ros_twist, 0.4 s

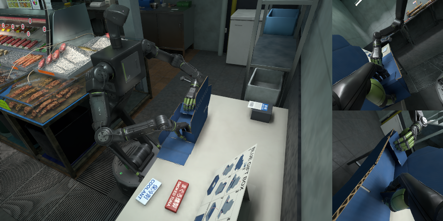R 486 -94 19, 44 3 -90, 7 99 7, 0, tips 13 37 123, 20 50 125, 5 51 124, -12 50 122, -29 50 110. L 398 129 61, -3 -34 -94, -11 93 -34, 52, tips 15 -15 125, 21 -80 125, 4 -83 125, -12 -80 122, -28 -80 109. Base. Camera 849 -871 870, -42 68 -60, 88 48 -7

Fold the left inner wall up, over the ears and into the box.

right_twist: {linear: {x: -0.002, y: -0.001, z: 0.001}, angular: {x: 0.00, y: 0.00, z: 0.00}}
right_gripper: {position: 0.000}
right_thumb: {thumb_x: 0.000, thumb_y: 0.000, thumb_z: 0.000}
right_index: {index_x: 0.000, index_y: 0.000, index_z: 0.000}
right_middle: {middle_x: 0.000, middle_y: 0.000, middle_z: 0.000}
right_ring: {ring_x: 0.000, ring_y: 0.000, ring_z: 0.000}
right_little: {little_x: 0.000, little_y: 0.000, little_z: 0.000}
left_twist: {linear: {x: -0.002, y: 0.007, z: -0.037}, angular: {x: 0.50, y: 0.25, z: -0.06}}
left_gripper: {position: 0.037}
left_thumb: {thumb_x: 0.000, thumb_y: -0.006, thumb_z: -0.002}
left_index: {index_x: 0.000, index_y: 0.003, index_z: 0.000}
left_middle: {middle_x: 0.000, middle_y: 0.004, middle_z: 0.000}
left_ring: {ring_x: 0.000, ring_y: -0.004, ring_z: -0.001}
left_little: {little_x: 0.001, little_y: 0.006, little_z: 0.000}
cmd_vel: {linear: {x: 0.000, y: 0.000}, angular: {z: 0.000}}
